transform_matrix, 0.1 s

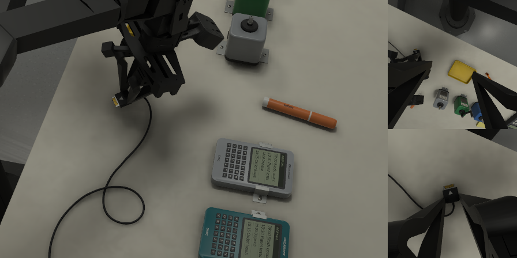R 396 -73 817, -25 -8 -96, -49 87 5, 23. L 344 56 973, -3 -2 -100, -4 100 -2, 66. Camera 458 -576 1448, 5 57 -82, 99 4 9
right matrix: -0.834 -0.491 -0.252 0.396 -0.487 0.870 -0.083 -0.073 0.260 0.053 -0.964 0.817; gripper: 0.023
left matrix: -0.999 -0.045 -0.025 0.344 -0.044 0.999 -0.021 0.056 0.026 -0.020 -0.999 0.973; gripper: 0.066

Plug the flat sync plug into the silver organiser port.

right matrix: -0.607 -0.783 -0.134 0.407 -0.777 0.621 -0.107 -0.085 0.167 0.039 -0.985 0.825; gripper: 0.013
left matrix: -0.999 -0.044 -0.025 0.344 -0.044 0.999 -0.021 0.056 0.026 -0.020 -0.999 0.973
